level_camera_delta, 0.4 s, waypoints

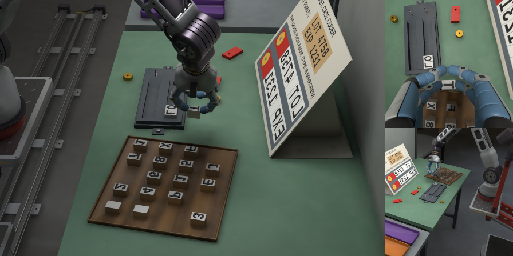R 4 831 1202, 0 91 42, 99 6 -13, 0, tips 18 -10 143, 18 6 142, -18 20 147, -18 -21 146. Camera 927, 0 60 80, 100 1 0

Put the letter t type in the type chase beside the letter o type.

R456507579501493507501t500499500i500500500m500487495r500514495
